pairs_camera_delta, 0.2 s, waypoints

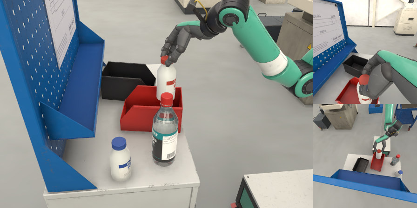R 38 -155 865, -54 72 42, -12 -57 81, 34, tips 21 29 153, 30 84 154, 5 83 154. Camera 631, 2 -82 -57

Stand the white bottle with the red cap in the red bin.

position x=-1 y=+40 z=+28 rotation rx=+0.7 ry=+0.0 rz=+0.1 grip=-15 thumb thumb_x=+2 thumb_y=+22 thumb_z=-6 index index_x=+0 index_y=-14 index_z=-4 middle middle_x=+0 middle_y=-7 middle_z=-3
